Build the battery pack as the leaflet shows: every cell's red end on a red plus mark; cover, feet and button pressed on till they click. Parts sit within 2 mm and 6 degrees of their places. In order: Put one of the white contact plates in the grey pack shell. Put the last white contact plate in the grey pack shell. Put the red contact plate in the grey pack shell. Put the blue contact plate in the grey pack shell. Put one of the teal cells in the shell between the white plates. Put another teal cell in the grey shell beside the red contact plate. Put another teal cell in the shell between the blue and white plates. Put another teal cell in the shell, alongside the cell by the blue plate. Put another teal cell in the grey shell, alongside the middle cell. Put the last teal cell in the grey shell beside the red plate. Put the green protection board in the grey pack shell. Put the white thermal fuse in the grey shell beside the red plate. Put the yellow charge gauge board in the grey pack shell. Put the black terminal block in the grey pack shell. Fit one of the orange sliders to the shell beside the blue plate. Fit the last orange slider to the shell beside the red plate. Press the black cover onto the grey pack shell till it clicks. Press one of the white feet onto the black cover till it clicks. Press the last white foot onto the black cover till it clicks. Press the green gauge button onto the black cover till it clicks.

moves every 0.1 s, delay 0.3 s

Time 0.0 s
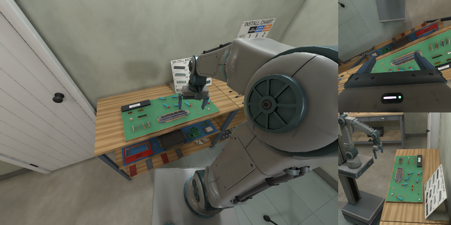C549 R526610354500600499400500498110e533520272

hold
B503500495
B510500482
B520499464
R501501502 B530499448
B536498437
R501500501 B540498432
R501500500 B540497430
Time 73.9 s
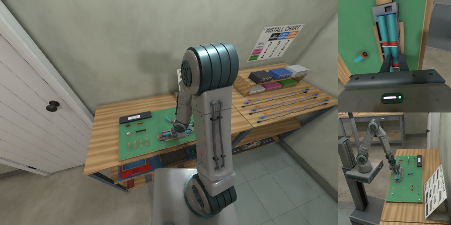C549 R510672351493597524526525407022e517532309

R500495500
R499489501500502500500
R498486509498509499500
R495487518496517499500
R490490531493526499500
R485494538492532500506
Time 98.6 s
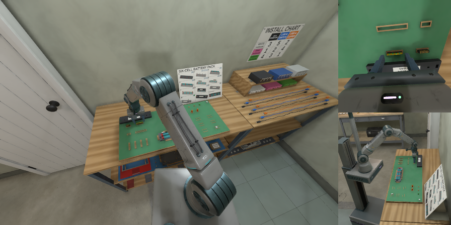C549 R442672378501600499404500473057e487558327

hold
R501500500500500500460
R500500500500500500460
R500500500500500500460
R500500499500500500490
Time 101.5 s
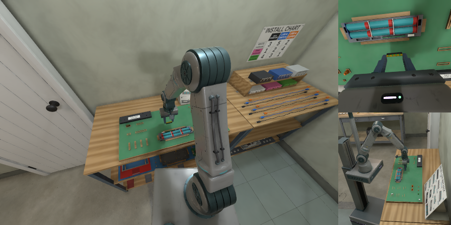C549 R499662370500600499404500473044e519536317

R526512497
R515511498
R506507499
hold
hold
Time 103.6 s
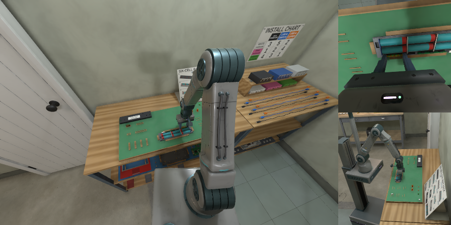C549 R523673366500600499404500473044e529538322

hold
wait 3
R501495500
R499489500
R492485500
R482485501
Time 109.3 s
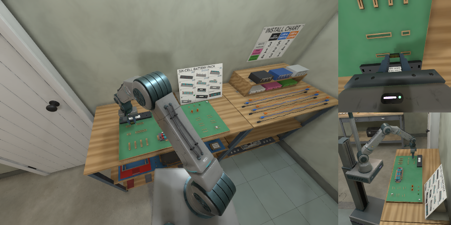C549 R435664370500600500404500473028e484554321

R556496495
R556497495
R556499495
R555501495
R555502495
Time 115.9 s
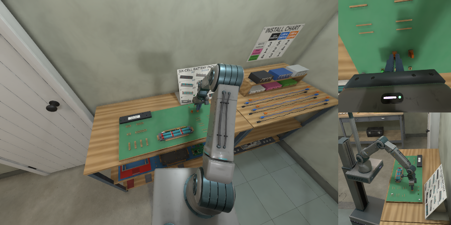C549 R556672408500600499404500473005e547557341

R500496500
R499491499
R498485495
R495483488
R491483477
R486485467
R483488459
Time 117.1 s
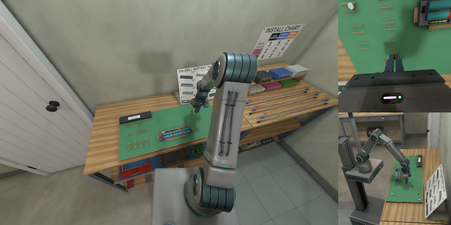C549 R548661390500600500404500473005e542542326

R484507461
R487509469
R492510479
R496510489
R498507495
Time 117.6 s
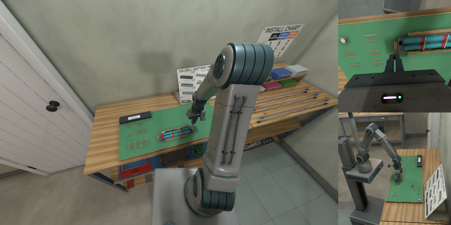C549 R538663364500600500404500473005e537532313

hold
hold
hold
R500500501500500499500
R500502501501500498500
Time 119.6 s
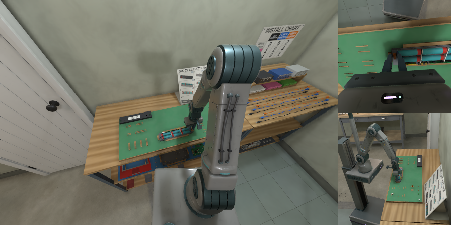C549 R536670360503600500404503473014e534535317

hold
R500495500
R500491501
R502488508
R503489518500500501500
R505491530
R507493540500500501504
R508496547
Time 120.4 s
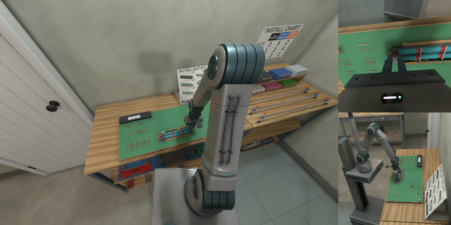C549 R536667361503600500404503473014e534533315

R509498551
R509500552500500501500
R509502550
R508504543500500501500
R506505536
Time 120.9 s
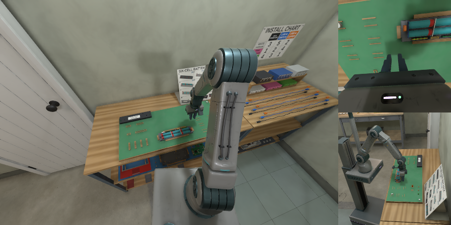C549 R540664382502600500404502473018e537539324

R504506525
R502507515
R501505507
hold
hold
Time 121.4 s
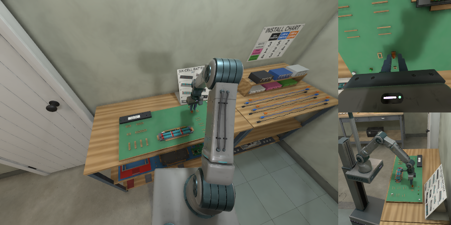C549 R543666403500600499404500473018e540551336

hold
R500503500
R501506500
R501508500
R500508500
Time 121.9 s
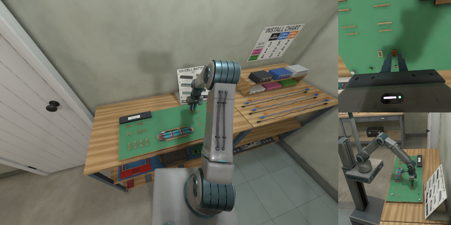C549 R544668405501600500404500473018e540552338

R500506500
R500503500
R500501500
R500500500500500500482
hold
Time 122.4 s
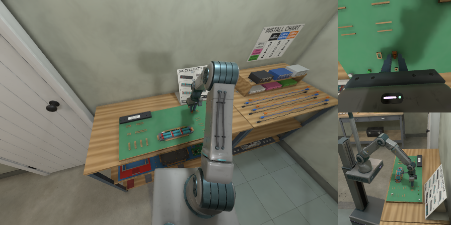C549 R544671405501600500404500473018e541554339

R500500500
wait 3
R500496500
R499491499
R495484495
R489481489
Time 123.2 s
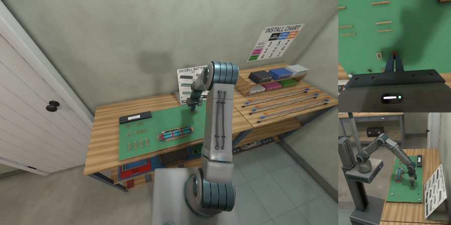C549 R544671405501600500404500473005e541554339

R479481479
R470484470
R463487463
R460490460
R458493459
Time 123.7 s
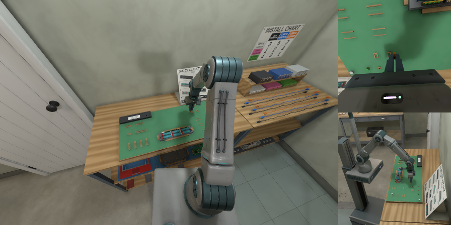C549 R535662397501600500404501473005e536545331

R458495459
R458497459499500501500
R458499459
R459501459
R458502458
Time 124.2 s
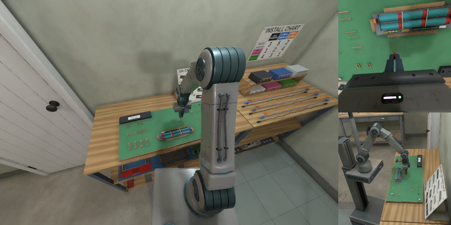C549 R516659378501600500404501473005e528536320

R458504459
R460507460
R465510465
R471511472
R481512481
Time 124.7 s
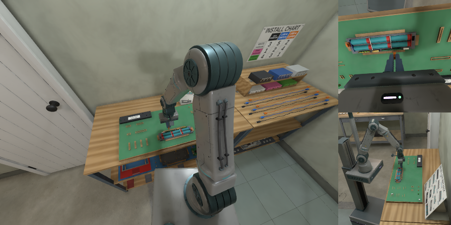C549 R492661354501600500404500473005e517531308

R489512489
R495507495
hold
R500500500
hold
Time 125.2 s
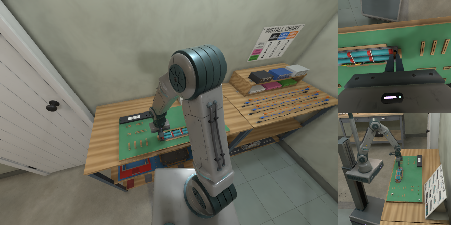C549 R483666345501600499404500473005e510532307

hold
R501501500500500498500
R501503500501500497500
R500505500
R500506500500500499500
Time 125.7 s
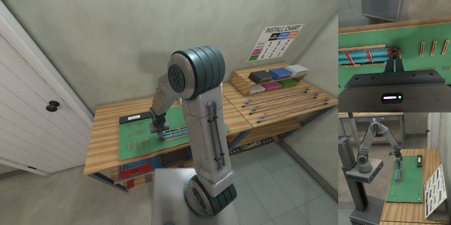C549 R483666345501600499404500473005e510533308

R500505500
R500503500
R500503500
R500505500
R500506500
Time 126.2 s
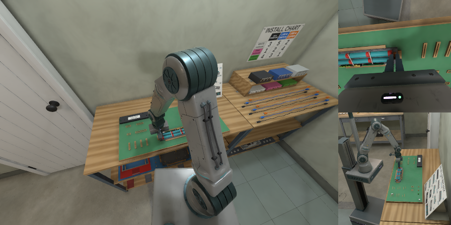C549 R483669345503600500404503473005e507534309

hold
hold
R500500500500500500510
R500500500500500500509
hold
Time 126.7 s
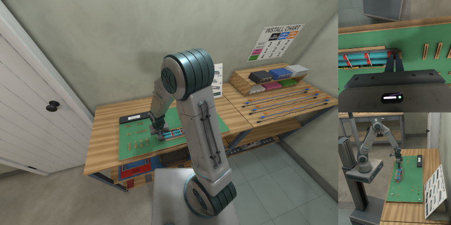C549 R483671345503600500404503473005e506535310

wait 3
R500495500
R499490501500501500500
R494488506500507500500
R487489512500514500500
R477491520500522500500
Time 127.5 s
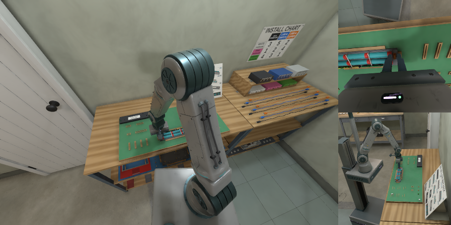C549 R483669345503600500404503473014e507534309

R470493527500528501540
R464496532500530501540
R461497535500531501540
R459498535501531501500
R459499535501531501500
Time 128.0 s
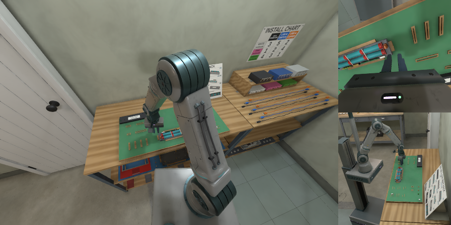C549 R472664355503600499400503508047e500538311

R460501535501530500500
R460503536501530500500
R461505536501530501500
R463506534501531501500
R468507529501531501500
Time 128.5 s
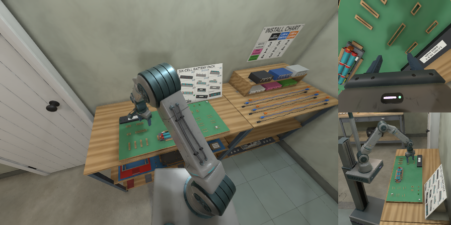C549 R453664372502600498417503556071e488548316

R473509523501529501500
R482510516501523501500
R490509510501515500500
R496505505500507500500
R499502501
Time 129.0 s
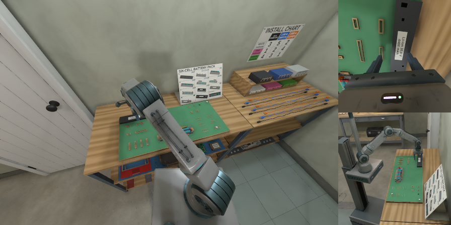C549 R435667388501600499459501591071e475566323

hold
hold
R501504500501501500500
R501508500
R501511500
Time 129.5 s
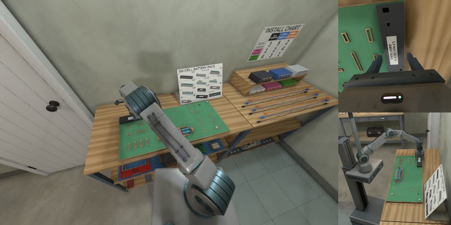C549 R432670391501600499472501596071e472570325

R500512500
R500509500
hold
R500500500
R501500500500500500460
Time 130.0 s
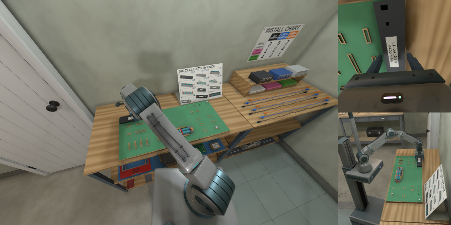C549 R432674391501600500473501596071e471572325

R500500500500500500460
R500500500500500500460
R500500500500500500490
R500500500500500500490
R500500500500500500490
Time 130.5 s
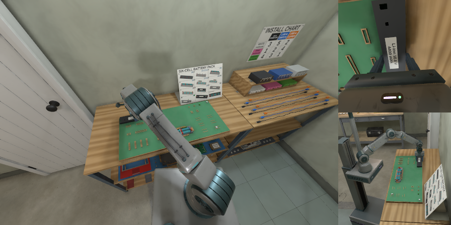C549 R432675391501600500473501596059e471573325

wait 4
R501495500
R501490499
R506484498
R513482495
R525481491
R536483487
R544486484
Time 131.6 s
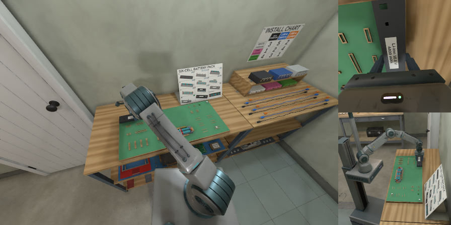C549 R434671390501600500473500596059e473568323

R549489482
R551491481
R552493480
R552496481
R552498481
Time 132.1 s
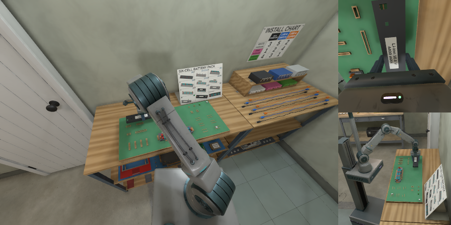C549 R455663382501600500473500596059e485550317

R552499481
R552500481
R551502481
R549504482
R543505484
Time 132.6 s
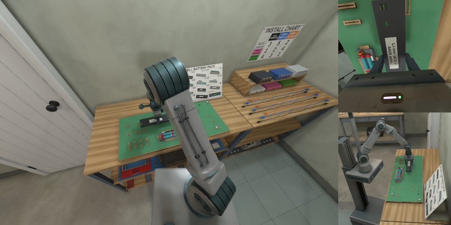C549 R479662373500600500473500596059e496541313

R536506487
R525508491
R515508495
R506506497
hold
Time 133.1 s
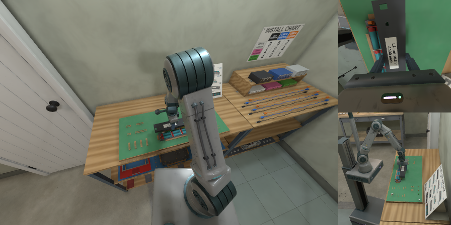C549 R503664364500600500473500596059e508535311

R500500500
hold
R501500499
R502500493
R504501487501501501500
R505502483
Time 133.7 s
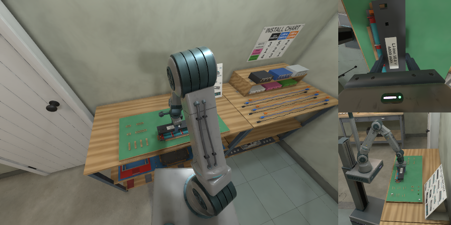C549 R507666362501600499473501596059e509535312

R505503484500501500500
R503505489
R501508495
R501509498
R500509499
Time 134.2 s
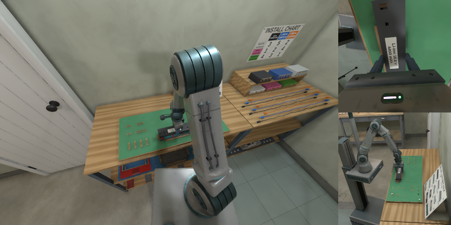C549 R509667356500600500474500597059e511533310

R500507499
R500505500
R500503500
R500502500
R500502500
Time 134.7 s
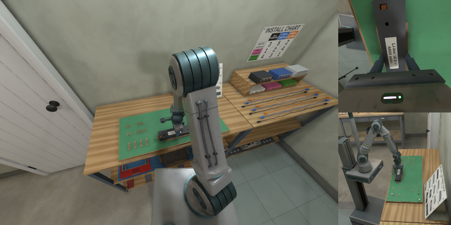C549 R509671354500600500475500597059e510535313

R500503500
hold
hold
hold
R500504499
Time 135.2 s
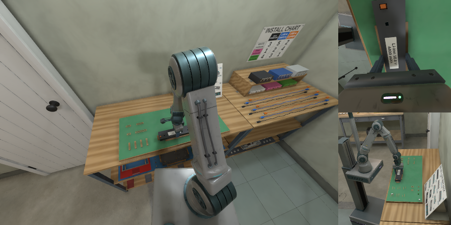C549 R509673355501600500474500597059e510536314

R500507499
R500509499
R500510499
hold
hold
R500505499
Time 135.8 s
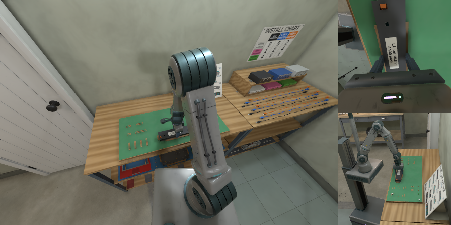C549 R509673355500600500474500597059e510536315

R500501499
R500499499
R500498499
hold
hold
hold
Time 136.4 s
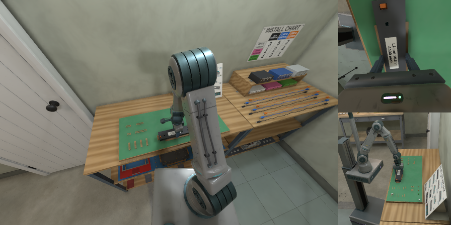C549 R509673355500600500474500597059e510536314

R500499499500501500511
hold
R501500500
hold
hold
